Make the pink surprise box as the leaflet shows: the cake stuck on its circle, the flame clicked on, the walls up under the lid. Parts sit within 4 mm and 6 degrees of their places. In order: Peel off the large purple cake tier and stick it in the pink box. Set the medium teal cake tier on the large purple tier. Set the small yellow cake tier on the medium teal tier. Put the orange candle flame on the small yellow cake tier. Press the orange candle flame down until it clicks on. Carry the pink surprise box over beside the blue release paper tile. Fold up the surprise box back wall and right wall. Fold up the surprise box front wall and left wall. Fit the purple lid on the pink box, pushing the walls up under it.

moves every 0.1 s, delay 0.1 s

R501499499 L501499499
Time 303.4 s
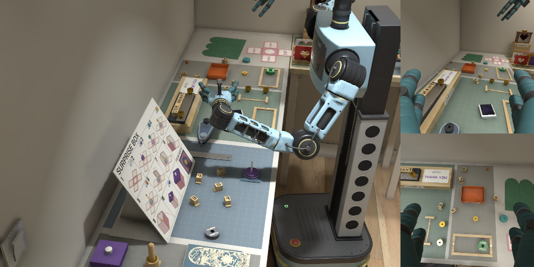C535 R560717795439579507513500599112t519434631i519566631m481566631r481434631e654715814 L515750673498507600600497502112t519566631i519434631m481434631r481566631e587772615

B499503499
B498510497
B496520494
L502500496 B494530491
R502498495 B492540488
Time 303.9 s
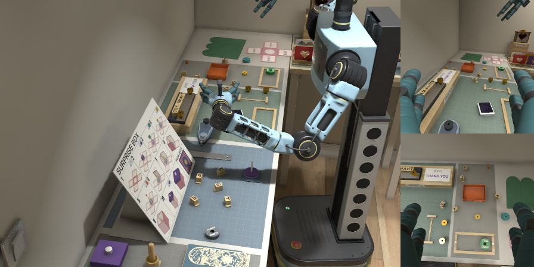C535 R563718790439579508514501599112t519434631i519566631m481566631r481434631e658715806 L516750668500507600600497500112t519566631i519434631m481434631r481566631e588772609

B491548486
B490555483
B489561482
B488566480
B487569480
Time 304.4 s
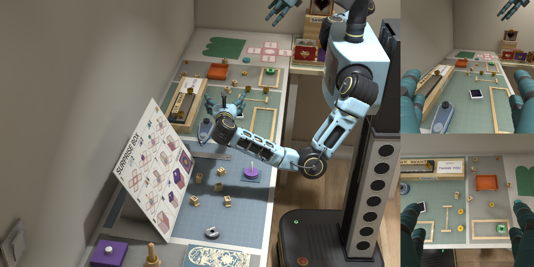C535 R575718765440579512520501598112t519434631i519566631m481566631r481434631e670715776 L520750646506507600600497494112t519566631i519434631m481434631r481566631e589772583

B487570479
B487569479
B488567479
B488564481
B489559483
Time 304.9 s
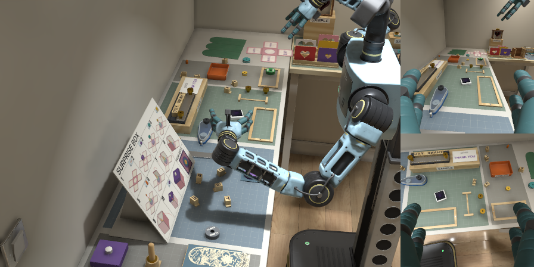C535 R588717733441579517528500596112t519434631i519566631m481566631r481434631e683715737 L524750619514507599599497487112t519566631i519434631m481434631r481566631e587772551

B490553484
B492545486
B493537489
B495527492
B496517495
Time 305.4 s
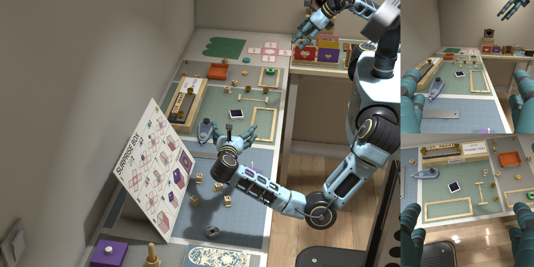C535 R594717712442579520532500595112t519434631i519566631m481566631r481434631e690715713 L525750602518507598598497482112t519566631i519434631m481434631r481566631e585772532

B498507498
hold
hold
hold
hold
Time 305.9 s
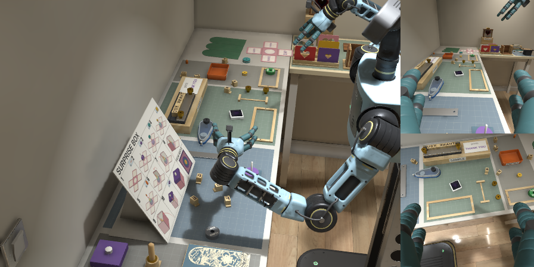C535 R595718712442579519532501595112t519434631i519566631m481566631r481434631e691715711 L526750602518507598598497482112t519566631i519434631m481434631r481566631e585772530

hold
hold
hold
hold
R480495492500495500500t500512500i500488500m500488500r500512500 L501502491497493498500
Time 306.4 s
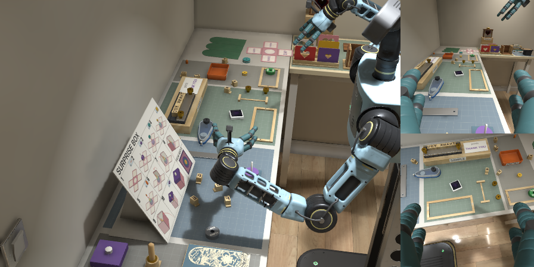C535 R595717712442579520532500595112t519434631i519566631m481566631r481434631e691715711 L526750601518507598598497482112t519566631i519434631m481434631r481566631e585772530

R459491484500490500500 L501505483494486496500
R442491475500487501500t500511500i500489500m500489500r500511500 L501507476491481494500
R437495469500487501500t500510499i500490499m500490499r500510499 L500508474491479493500
R440503462500488501500t500510500i500490500m500490500r500510500 L500508474491479492500
R444510457500488501500t500504501i500494501m500494501r500506501 L501508474491478493500
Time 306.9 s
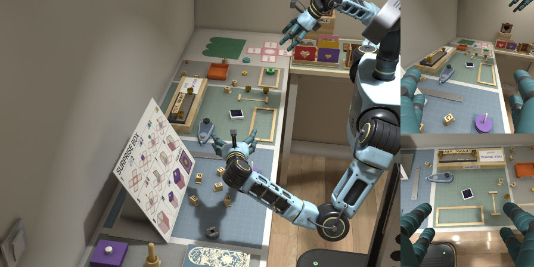C535 R575715703440579511518500598082t519452631i519550631m481550631r481450631e668709725 L525753593496517598599488507112t519566631i519434631m481434631r481566631e595775521

R449517452500489502500t500515500i500477499m500477499r500523499 L501508475491478493500
R453521450500490502500t500503500i500496500m500496500r500504500 L501508475490478493500
R457525447500491502500t500515499i500479498m500479498r500521498 L501508475490479493500
R460529446500491501500t500495499i500507499m500507499r500493499e430519499 L501507475490479493500
R465532444500491501500 L501508475491479493500e521498485
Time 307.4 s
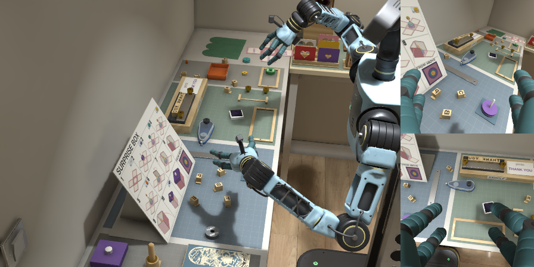C535 R555724683438579502504500600052t519464631i519533631m481533631r481467631e636716730 L524757583469533589590482539112t519566631i519434631m481434631r481566631e606775512

R470534443500491501500 L501508476491478493500
R475537443500490502500e449519485 L500508476491478493500
R479538442500490502500 L500507476490478493500
R485541442500490501500 L500507476490478493500
R490542442500490501500 L500508476490478493500
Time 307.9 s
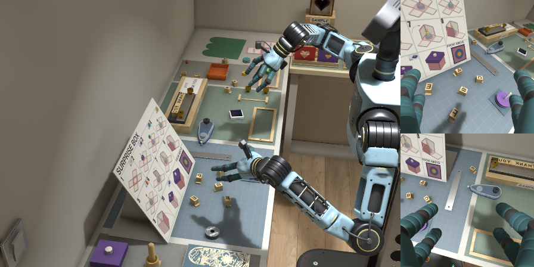C535 R544739659438578494491500600071t519456631i519543631m481543631r481457631e615724724 L524760572448548571572480567112t519566631i519434631m481434631r481566631e613773507

R496543442500489501500 L500508476490478493500
R500544442499488501500 L499508476490478493500
R506544442499487501500 L497508477490479492500
R510543442499486501500 L494509477490478492500
R513542443500485501500 L493509477490478493500
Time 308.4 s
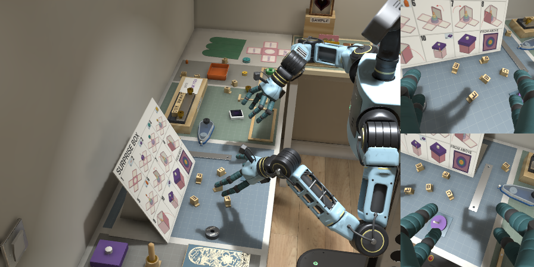C535 R544757636439578484475500597071t519456631i519544631m481544631r481456631e602734714 L522765562436562545546484587112t519566631i519434631m481434631r481566631e613772506

R512541444500485501500 L494509476490478493500
R502542450500486501500 L497508477490478493500
R492544459500489500500 L499507477490478493500
R486546472 L503507478490478493500
R486545483 L506506479490479493500
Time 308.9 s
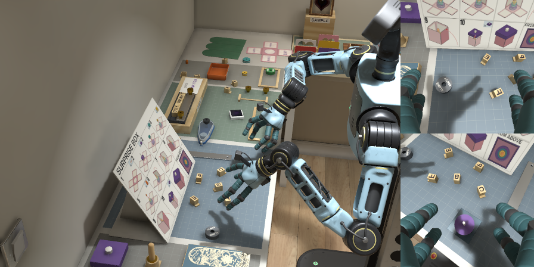C535 R544775616443578475459500591071t519456631i519544631m481544631r481456631e595744703 L521769552433573515515494599112t519566631i519434631m481434631r481566631e608771506

R491533492499498501500 L506504485493485495500
hold
R500507501 L503500497
hold
hold
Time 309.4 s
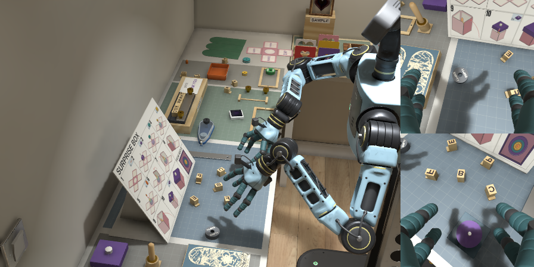C535 R541783614442577473458500591072t519456631i519544631m481544631r481456631e596747702 L522770547436576502502500600112t519566631i519434631m481434631r481566631e606771506

hold
hold
hold
L502499501
R501498501
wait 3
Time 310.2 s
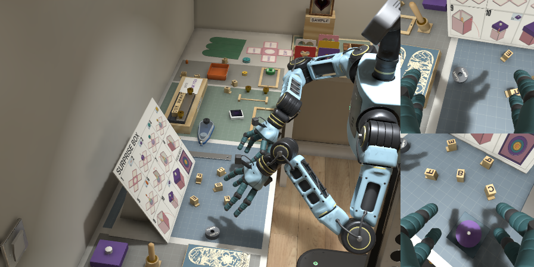C535 R541783614442577473458500591072t519456631i519544631m481544631r481456631e596747702 L522770548436576502502500600112t519566631i519434631m481434631r481566631e606771506

R501500500
hold
R501507500
R501519501
R500530502
R500535502
R501533502
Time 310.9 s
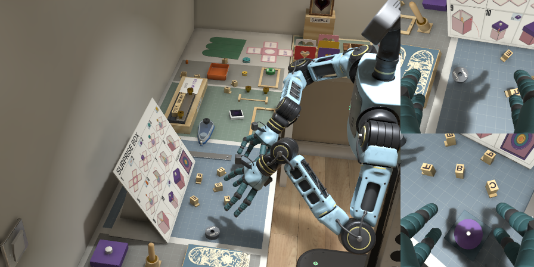C535 R541791615442577473458500591072t519456631i519544631m481544631r481456631e598750702 L522770548436577502502500600112t519566631i519434631m481434631r481566631e606771506

R501527501
R502519500
hold
hold
hold
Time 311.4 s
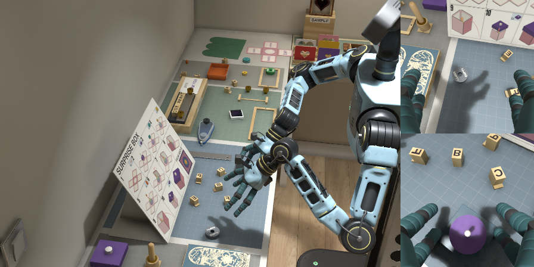C535 R541799615442577473458500591072t519456631i519544631m481544631r481456631e600753701 L522770548436577502502500600112t519566631i519434631m481434631r481566631e606771506

hold
Rt500506500i500494500m500494500r500506500
hold
Rt500506500
Rt500505500i500495500m500495500r500505500
Rt500505500i500495500m500495500r500505500
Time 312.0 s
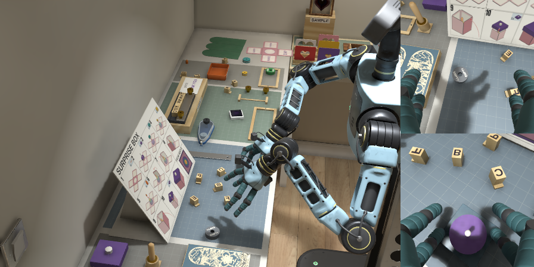C535 R541799615442577473458500591059t519463631i519538631m481538631r481462631e600753701 L522770548436577502502500600112t519566631i519434631m481434631r481566631e606771506

Rt500505500i500495500m500495500r500505500
Rt500505500i500495500m500495500r500505500
Rt500505500i500495500m500495500r500505500
Rt500505500i500495500m500495500r500505500
Rt500505500i500495500m500501500r500500501
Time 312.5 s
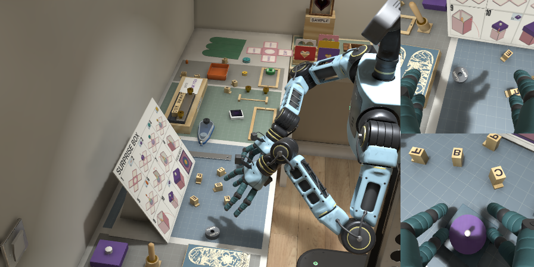C535 R541799615442577473458500591045t519470631i519531631m481533631r481468631e600753701 L522770548436577502502500600112t519566631i519434631m481434631r481566631e606771506

Rt500505500i500495500m500501500r500499500
Rt500505500i500495500
Rt500504500i500495500
Rt500504500i500495500
Rt500504500i500495500
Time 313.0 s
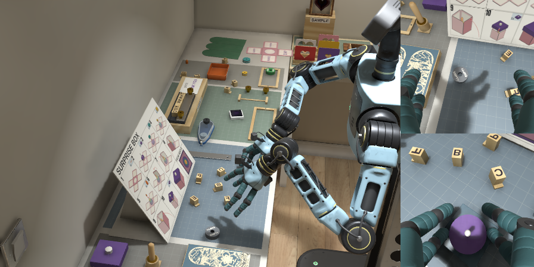C535 R541799615442577473458500591031t519477631i519524631m481534631r481467631e600753701 L522770548436577502502500600112t519566631i519434631m481434631r481566631e606771506

Rt500504500i500495500
Rt500504500i500495500
Rt500504500i500495500
Rt500504500i500495500
Rt500504500i500495500
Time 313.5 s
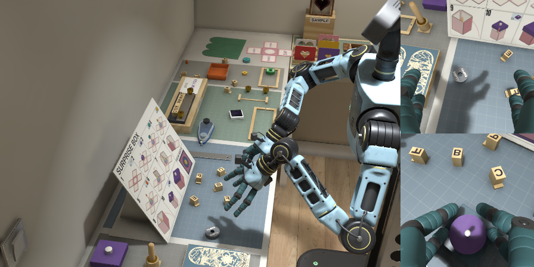C535 R541798615442577473458500591018t519483631i519517631m481534631r481467631e600753701 L522770548436577502502500600112t519566631i519434631m481434631r481566631e606771506

Rt500504500i500495500
Rt500504500i500495500
Rt500504500i500495500
Rt500504500i500495500
Rt500504500i500495500
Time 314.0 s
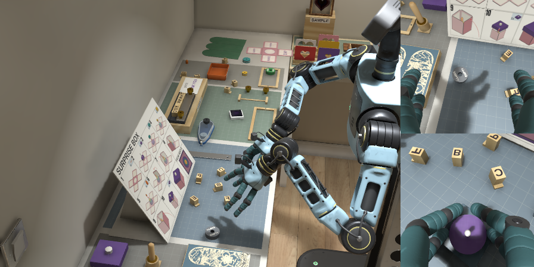C535 R541798615442577473458500591004t519490631i519510631m481534631r481467631e600753701 L522770548436577502502500600112t519566631i519434631m481434631r481566631e606771506

Rt500504500i500495500
Rt500504500i500495500
Rt500504500
Rt500502499i500496498m500495499r500505499
Rt500503498i500495497m500493499r500507499
hold
Rt500503499i500495498
hold
hold
hold
hold
hold
hold
Rt500502499i500496498
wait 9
Rt500502499
hold
hold
hold
hold
hold
Ri500497498
hold
hold
hold
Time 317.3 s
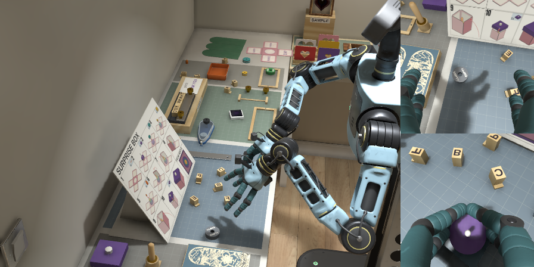C535 R541799615442577473458500591000t519492631i519506631m481533631r481468631e600753701 L522770548436577502502500600112t519566631i519434631m481434631r481566631e606771506

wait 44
Ri500496499
hold
hold
hold
hold
hold
hold
hold
hold
hold
hold
hold
hold
hold
hold
Rt500501499
hold
hold
hold
hold
hold
hold
hold
hold
hold
hold
hold
hold
hold
Rt500502500
hold
hold
R500487501
R500474501
R501459501
R501451501t500503499m500497500
R501447507500502500500i500496498r500502500
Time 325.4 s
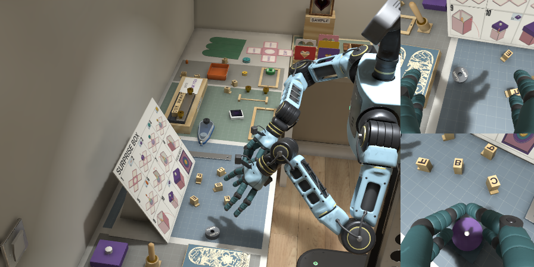C535 R541788615442577473458500591000t519493631i519506631m481528630r481473630e598749702 L522770548436576502502500600112t519566631i519434631m481434631r481566631e606771506

R501448516500505500500t500502500i500499500m500497501r500503501
R502458533500509500500m500497501r500503501
R502471548500513500500t500502500m500496501r500503501
R503483559500516500500m500496500r500504500
R503491565500518500500i500498500m500495500r500505500
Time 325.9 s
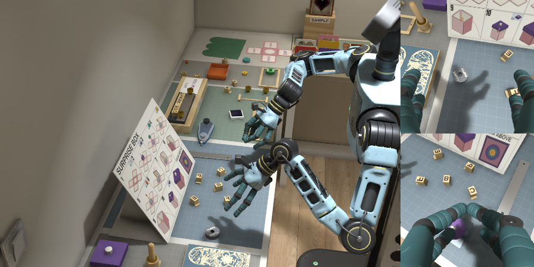C535 R541772628439577480469501595000t519493631i519507631m481523631r481477631e601741710 L522770548436576502502500600112t519566631i519434631m481434631r481566631e606771506

R503495567501518500500t500500499i500500499m500495500r500505500
R502496567501519500500m500495500r500505500
R502497567501519500500t500501500i500499499m500495500r500505500
R502497563500518500500t500500501i500499500m500495500r500505500
R502498546500513500500t500499500i500500501m500495500r500505500
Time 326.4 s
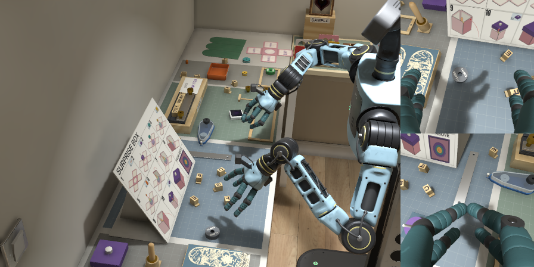C535 R541770656436577496494500600000t519493631i519508631m481517631r481484631e617735722 L522770548436576502502500600112t519566631i519434631m481434631r481566631e606771506

R502498525i500499500m500495500r500505500
Rt500500499i500500499m500495500r500505500
Ri500500499m500495500r500505500
Rm500495500r500505500
R501500500m500495500r500505500
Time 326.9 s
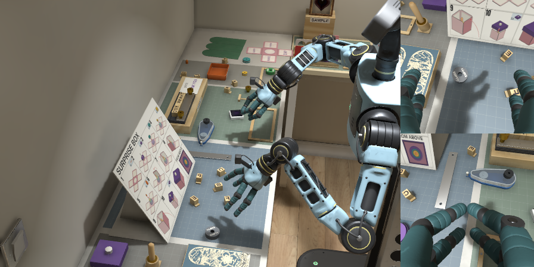C535 R542770662436577500501500600000t519492631i519508631m481510631r481491631e620733724 L522770548436577502502500600112t519566631i519434631m481434631r481566631e606771506

R501501491500497500500t500487500i500513500m500511500r500488500
R501502474500493500500t500475500i500525500m500525500r500475500e483505492
R501504457500488500500t500466500i500535500m500535500r500465500
R502504446501485500500i500527500
R503505443500484500500
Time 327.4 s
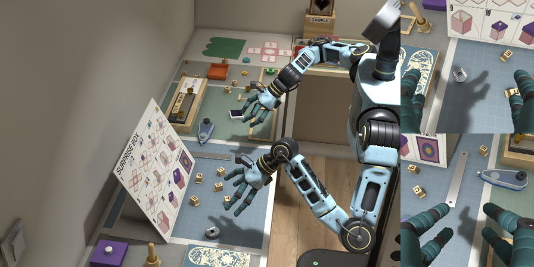C535 R542771651437577494490500600060t519461631i519537632m481537632r481463632e614736721 L522770548436576502502500600112t519566631i519434631m481434631r481566631e606771506

R503504443500484500500
R503504443500484500500
R503505443500484500500
R502507444500484500500
R502511447499485500500
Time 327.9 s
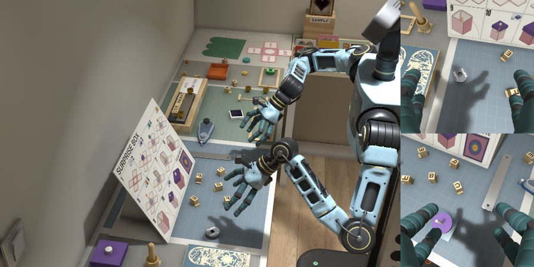C535 R543774627440578481468499595071t519456631i519544631m481544631r481457631e600742710 L522770548436577502502500600112t519566631i519434631m481434631r481566631e606771506

R499519456499488500500
R496531470499492500500
R495532484
R497523494
L501499501
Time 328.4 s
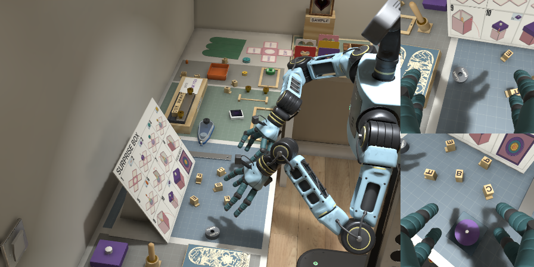C535 R541784615443578474458500591071t519456631i519544631m481544631r481457631e596747702 L522770548436577502502500600112t519566631i519434631m481434631r481566631e606771506

hold
hold
hold
R500512501
R500525501
R501534501
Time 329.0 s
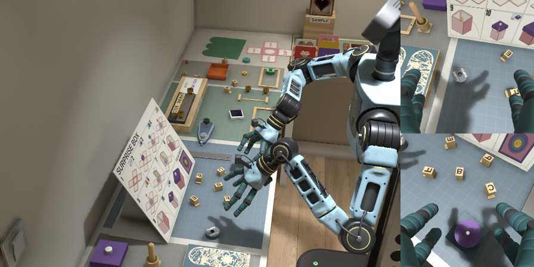C535 R541786615443577473458500591071t519456631i519544631m481544631r481457631e597749702 L522770548436577502502500600112t519566631i519434631m481434631r481566631e606771506

R502534500
R502528500
R502522500
R501514501
hold
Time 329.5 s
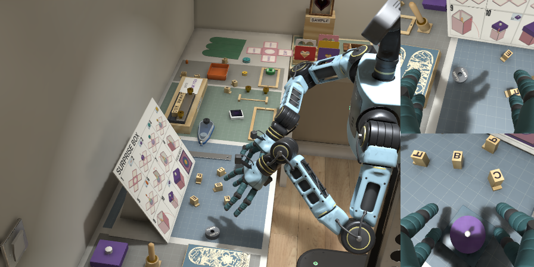C535 R541798615443578473458500591071t519456631i519544631m481544631r481457631e600753701 L522770548436576502502500600112t519566631i519434631m481434631r481566631e606771506

hold
hold
hold
Rt500506500i500495500m500495500r500505500
hold
hold
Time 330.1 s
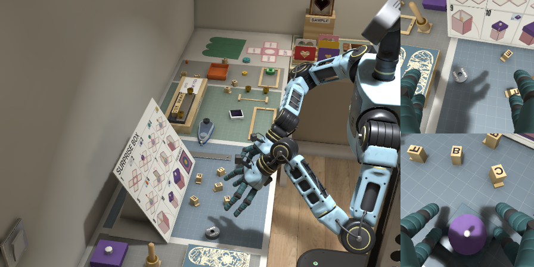C535 R541799615443577473458500591063t519461631i519540631m481540631r481460631e600753701 L522770548436577502502500600112t519566631i519434631m481434631r481566631e606771506

Rt500505500i500495500m500495500r500505500
Rt500505500i500495500m500495500r500505500
Rt500505500i500495500m500495500r500505500
Rt500505500i500495500m500495500r500505500
Rt500505500i500495500m500495500r500505500
Rt500505500i500495500m500495500r500505500
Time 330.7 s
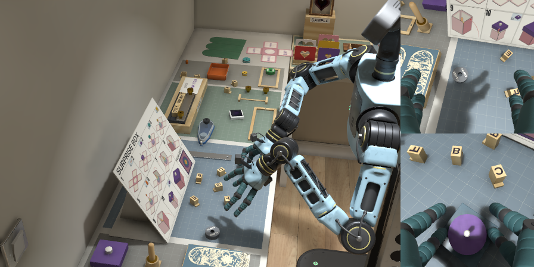C535 R541799615443577473458500591050t519468631i519534631m481534631r481466631e600753701 L522770548436577502502500600112t519566631i519434631m481434631r481566631e606771506

Rt500505500i500495500m500495500r500501500
Rt500505500i500495500m500500499
Rt500505500i500495500
Rt500505500i500495500
Rt500505500i500494500
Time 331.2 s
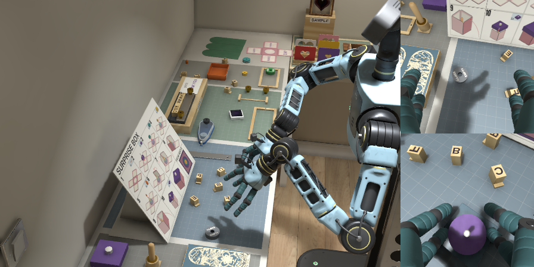C535 R541799615443577473458500591036t519476631i519527631m481533631r481467631e600753701 L522770548436577502502500600112t519566631i519434631m481434631r481566631e606771506

Rt500505500i500494499
Rt500505501i500494500m500500501
Rt500505500i500495500
Rt500505500i500495500
Rt500506500i500495500
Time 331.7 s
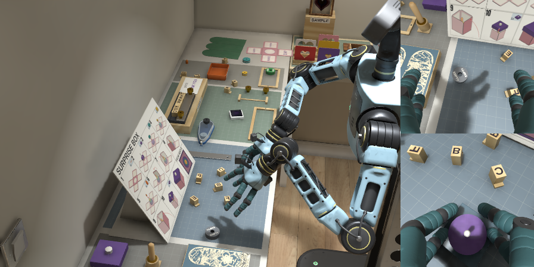C535 R541799615443577473458500591020t519483631i519520631m481534631r481467631e600753701 L522770548436576502502500600112t519566631i519434631m481434631r481566631e606771506

Rt500505500i500495500
Rt500505500i500495500
Rt500506500i500495500
Rt500506500i500495500
Rt500506500i500495500
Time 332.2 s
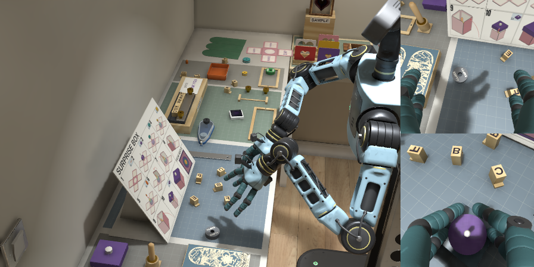C535 R541799615443577473458500591005t519491631i519513631m481534632r481467631e600753701 L522770548436576502502500600112t519566631i519434631m481434631r481566631e606771506

Ri500495500
Ri500495500
Ri500495500
Rt500504498i500495498m500495499r500505499
Ri500495497m500494499r500506499
Rt500505498i500495497m500493499r500507499
Rm500494499r500506499
hold
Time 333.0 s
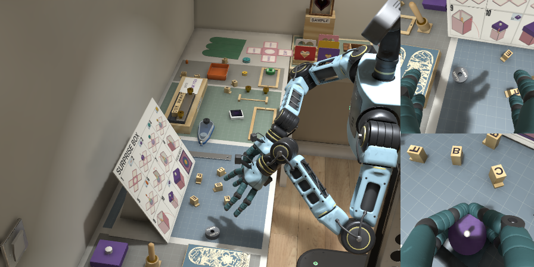C535 R541799615443577473458500591000t519496631i519509631m481532631r481468631e600753701 L522770548436577502502500600112t519566631i519434631m481434631r481566631e606771506

hold
hold
Rt500503498
Ri500495497
Ri500496497
Ri500496498
hold
hold
Rt500502499
hold
hold
hold
hold
hold
hold
Ri500496498
hold
hold
hold
Rt500502499
hold
hold
hold
Ri500497499
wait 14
R501487500
R501474500
R501459500
R501451501
R501446507500502500500
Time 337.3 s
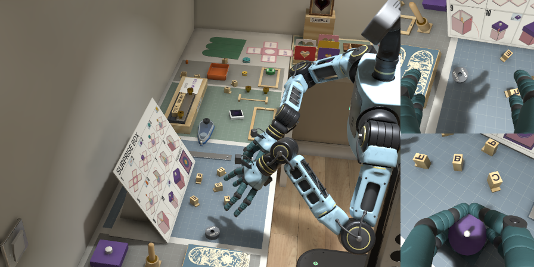C535 R541791615443577473458500591000t519496631i519509631m481532631r481468631e598749702 L522770548436576502502500600112t519566631i519434631m481434631r481566631e606771506

R501447517500504500500
R502458533500509500500
R502471548500513500500
R503483559500516500500
R503491565500518500500
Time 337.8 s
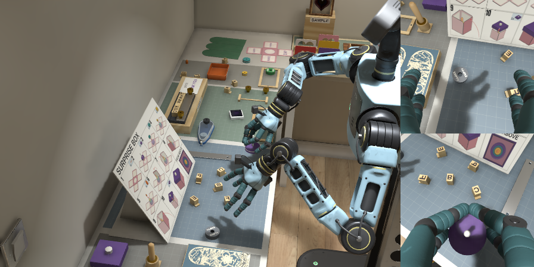C535 R541774626440577479467500594000t519496631i519509631m481532631r481468631e601742710 L522770548436576502502500600112t519566631i519434631m481434631r481566631e606771506

R503495567501518500500
R502496567501519500500
R502497567501519500500
R503497563500518500500
R502498546500513500500
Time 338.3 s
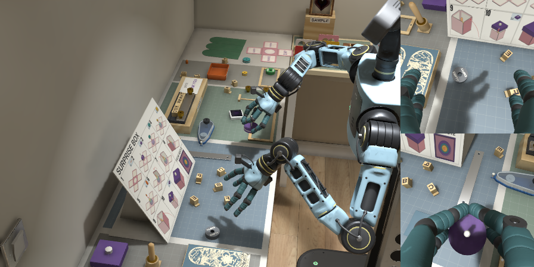C535 R542771653437577495492500600000t519496631i519509631m481532631r481468631e617736722 L522770548436576502502500600112t519566631i519434631m481434631r481566631e606771506

R502498526
hold
hold
hold
hold
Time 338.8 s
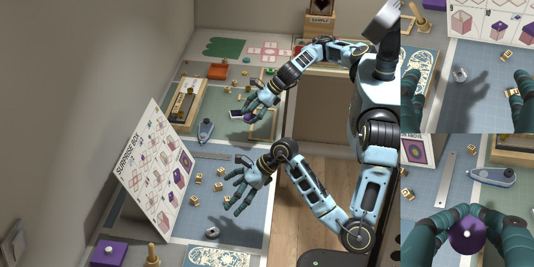C535 R542771662437577500501500600000t519496631i519509631m481532631r481468631e621734724 L522770548436577502502500600112t519566631i519434631m481434631r481566631e606771506

hold
hold
R501500499
hold
hold
hold
Rt500501499
hold
hold
Rt500502499
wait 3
B501498499
B503492495
B506483489
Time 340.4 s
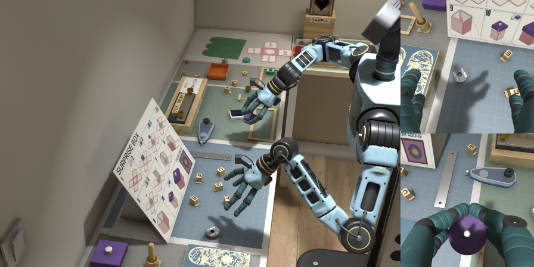C535 R542771662437577500501500600000t519495630i519509630m481532631r481468631e621734726 L522770548436576502503499600112t519566631i519434631m481434631r481566631e605771508

B509474482
B512466476
B514458471
B517450467
B519444463
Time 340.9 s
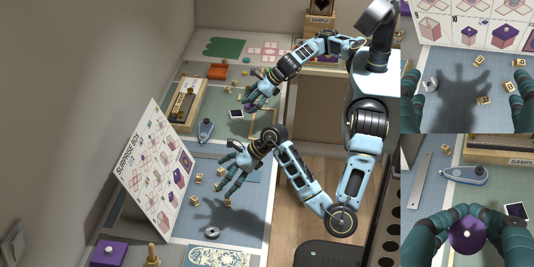C535 R544771688437577506509500600000t519495630i519509630m481532631r481468631e629734748 L515770576436577507511499599112t519566631i519434631m481434631r481566631e594771532

B520440460
Rt500503499i500496498 B520436457
B521433455
B522431454
B522431454
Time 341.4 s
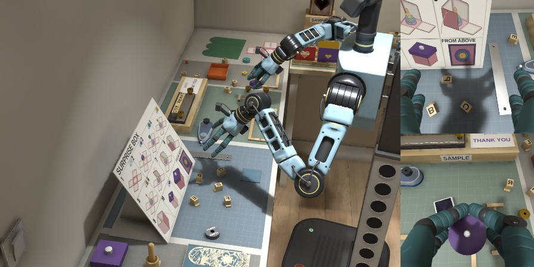C535 R555771738439577515524500597000t519496630i519509630m481532631r481468631e649734784 L510770632438577517526500597112t519566631i519434631m481434631r481566631e580771577

B522432454
B521435456
Rt500502499 B520439458
B519443462
Ri500497499 B517449466
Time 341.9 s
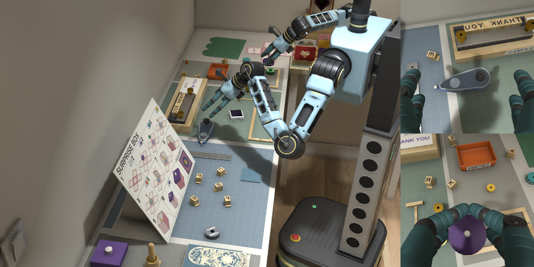C535 R575771788442577524539501592000t519496630i519509630m481532631r481468631e674734817 L513770690441577526541500591112t519566631i519434631m481434631r481566631e574771623

B515456470
B512464475
B510472481
B507480487
B504489493
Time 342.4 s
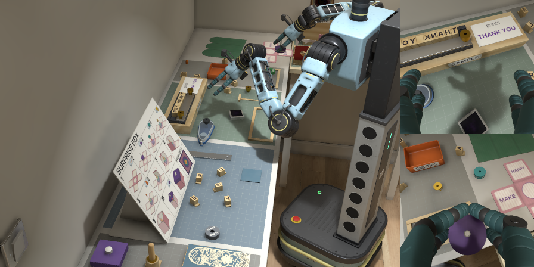C535 R590771815444577530548501588000t519496630i519509630m481532631r481468631e689734833 L519769723444577532549500587112t519566631i519434631m481434631r481566631e573771648

hold
hold
hold
hold
hold
